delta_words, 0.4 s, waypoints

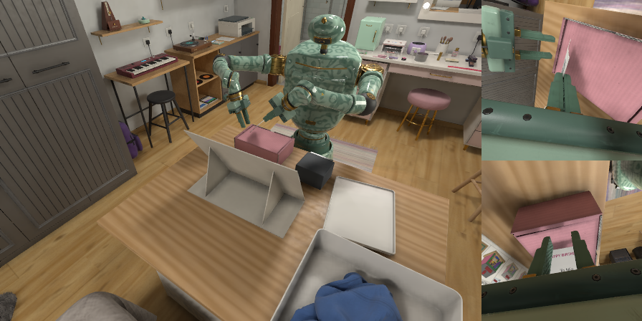R 9 612 1048, 30 93 -21, 57 0 82, 30. L 102 546 975, -60 71 36, 58 70 -41, 0. Base. Camera 727, -1 62 78, 100 2 0

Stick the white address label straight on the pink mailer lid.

R right 0 tipaway 0 L right 17 down 38 near 13 tipaway 2 cw 2 tipright 1 B500500500
